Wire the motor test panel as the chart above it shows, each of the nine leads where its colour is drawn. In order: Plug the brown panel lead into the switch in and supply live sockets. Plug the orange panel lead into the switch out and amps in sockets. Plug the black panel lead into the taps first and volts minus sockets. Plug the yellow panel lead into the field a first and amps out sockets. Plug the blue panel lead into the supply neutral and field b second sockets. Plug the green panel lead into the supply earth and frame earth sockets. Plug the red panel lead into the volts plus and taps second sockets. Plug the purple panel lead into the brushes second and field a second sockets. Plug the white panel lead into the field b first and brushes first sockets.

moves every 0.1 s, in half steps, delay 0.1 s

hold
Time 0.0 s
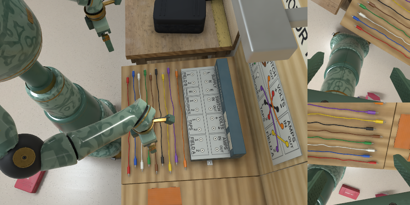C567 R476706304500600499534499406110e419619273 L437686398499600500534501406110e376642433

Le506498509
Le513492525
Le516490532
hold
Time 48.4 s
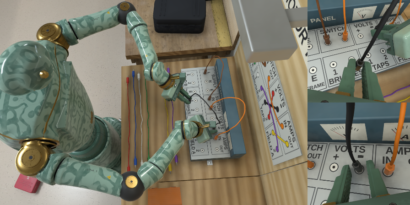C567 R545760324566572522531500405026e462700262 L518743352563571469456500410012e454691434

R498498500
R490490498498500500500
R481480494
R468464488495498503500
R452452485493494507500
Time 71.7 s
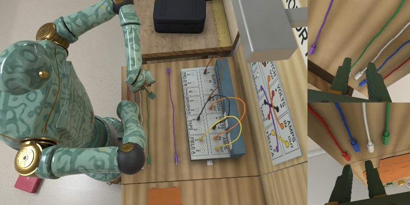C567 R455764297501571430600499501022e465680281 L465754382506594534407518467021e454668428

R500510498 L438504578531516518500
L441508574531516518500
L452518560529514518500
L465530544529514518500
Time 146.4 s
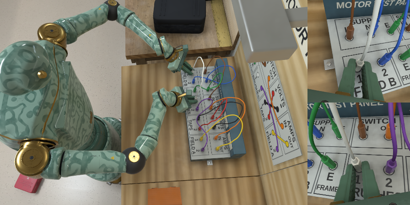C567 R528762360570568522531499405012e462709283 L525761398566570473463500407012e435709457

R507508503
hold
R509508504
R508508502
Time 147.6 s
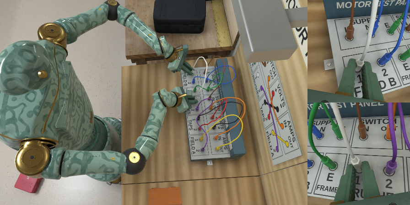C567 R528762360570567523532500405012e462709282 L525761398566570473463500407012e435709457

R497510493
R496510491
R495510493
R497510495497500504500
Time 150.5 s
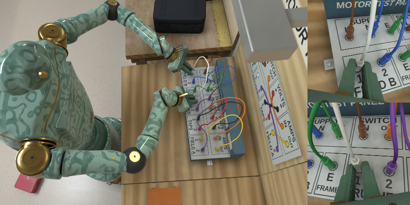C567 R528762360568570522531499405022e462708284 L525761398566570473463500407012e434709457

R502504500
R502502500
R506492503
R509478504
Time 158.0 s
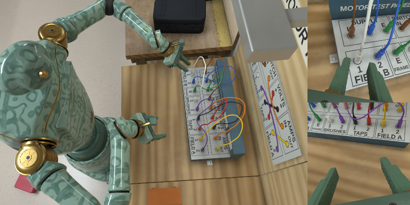C567 R487731319558578524539500408070e448688233 L521755399565571474463500407028e431705461

hold
hold
hold
L504504499
L509508498
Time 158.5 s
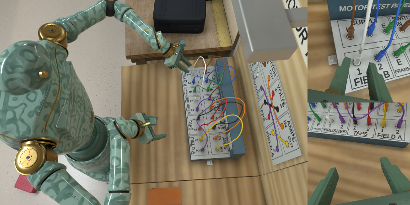C567 R487731319558578524539500408070e448688233 L522755399565571474463500407028e432706460

L511512494
L513516494
L513514494
L511510494
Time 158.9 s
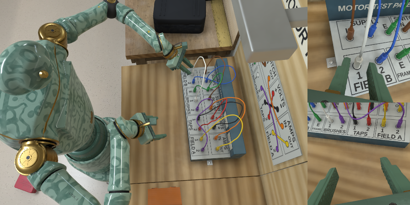C567 R487731319558578524539500408070e448688233 L524758398565571474463500407028e434708458

L505506497
hold
hold
L500498500500502500472
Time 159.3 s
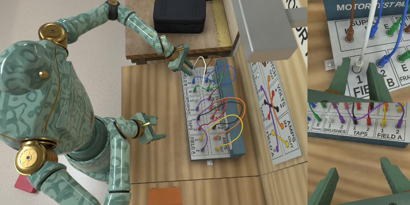C567 R487731319558578524539500408070e448688233 L526760398565571474463500407028e435708457

L500498500
hold
hold
hold
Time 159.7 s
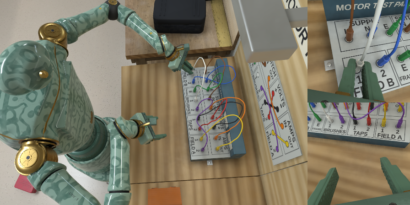C567 R487731319558578524539500408070e448688233 L526760398565571473462500407012e435708457

hold
L498502500
L498508500
L498518500
L498524500502500502500
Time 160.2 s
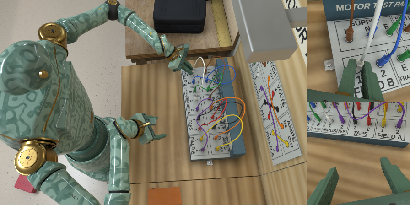C567 R487731319558577524539500408070e448688233 L526760398565571473462500407012e434709457

L498528500
L498526502501500504500
L498526502
hold
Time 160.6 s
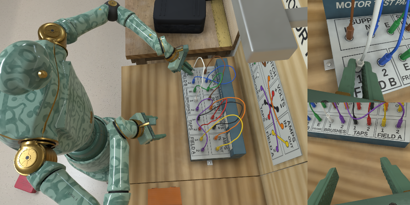C567 R486730318558577524539500408070e448688233 L526761398566570473462500407012e434710457

hold
L498520500
L500514500e507492497
L500506500501500504500
L500498500
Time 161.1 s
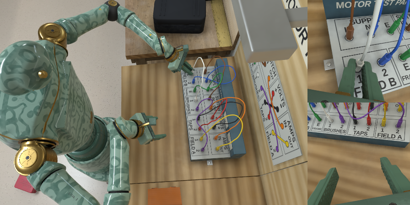C567 R487731318558577524539500408070e448688233 L526761398565571473462500407012e435708457

L500494500
L498492500
L498492500500500498500
hold
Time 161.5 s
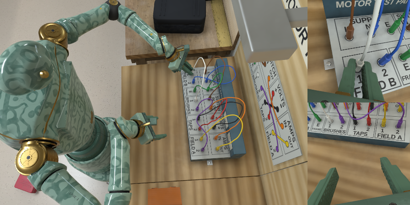C567 R487731319558578524539500408070e448688233 L526761398564572474462500407012e435708457

hold
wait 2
L498490500
L498488500
hold
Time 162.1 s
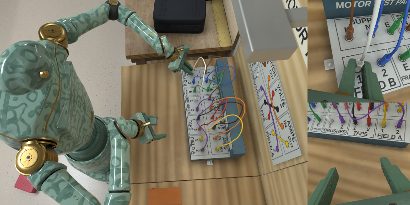C567 R487731319558578524539500408070e448688233 L526761398565572474462500407012e435708457

L498492502
hold
hold
hold
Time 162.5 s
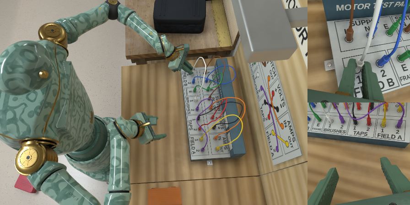C567 R487731319558578524539500408070e448688233 L526760398565571473462500407012e435707457

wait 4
L498502502
hold
hold
L500494502
L500486502
L498474502
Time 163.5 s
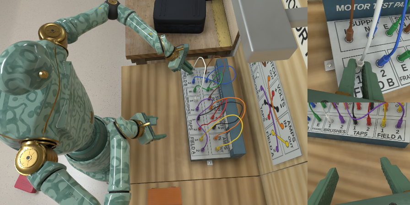C567 R487731318558578524539500408070e448688233 L526759398565571473462500407012e435707457

L498466502
L500476500
L500490498
hold
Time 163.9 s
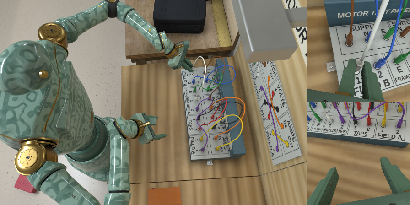C567 R487731319558577524539500408070e448688233 L526754398565571474462500407012e435705458

hold
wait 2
L500498500
L500496500
hold
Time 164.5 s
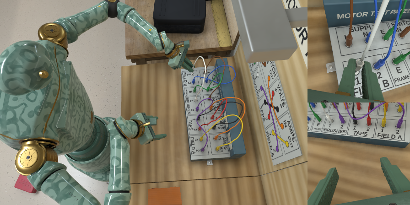C567 R487731319558578524539500408070e448688233 L526754398565571474462500407012e435705458

hold
hold
L500502498
L500506498
L500510500
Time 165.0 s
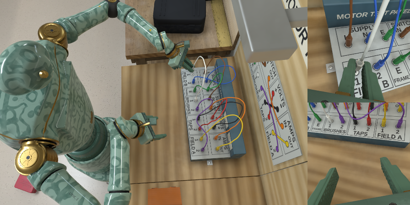C567 R487731319558578524539500408070e448688233 L526755397565571474462500407012e435705458

L498514500
L498516500
L500516500
L500518500
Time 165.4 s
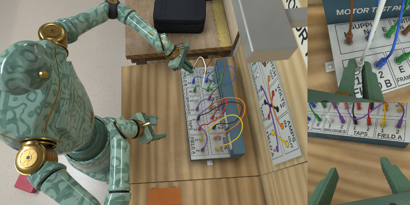C567 R487731319558578524539500408070e448688233 L526758398565571474462500407012e435707457

L498520500
L498532500502500502500
L500532500501500504500
L498530500
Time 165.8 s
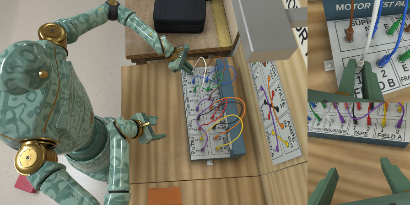C567 R486730319558577524539500408070e448688233 L526761398566571473462500407012e435709457

L500530500
hold
hold
hold
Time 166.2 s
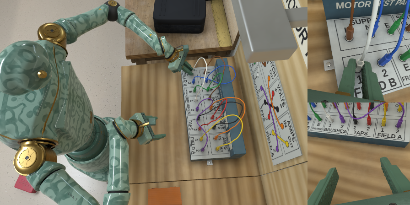C567 R486730318558577524539500408070e448688233 L526762398566570473462500407012e435709456

hold
hold
L500514500
L500504500
L500502500
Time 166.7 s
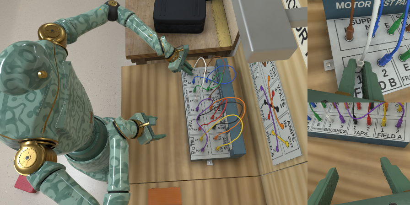C567 R486731318558577524539500408070e448688233 L526762398565571473462500407012e435709457

L500502500502500502514
hold
hold
L498498500500500502500
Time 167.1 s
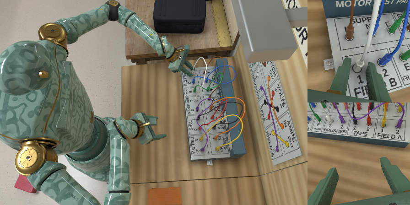C567 R487731319558577524539500408070e448688233 L526762398564572474462500407026e435709456

L496496499
L491490502
L484480507
L469464512
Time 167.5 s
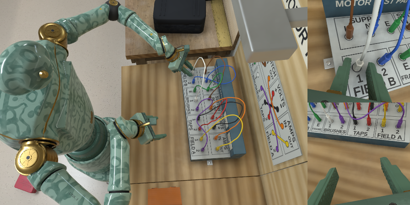C567 R487731319558578524539500408070e448688233 L525761398564572474463500407026e434708458

L454450518
L439440519502500502500
L430434517e457456543
L419436509501498504500
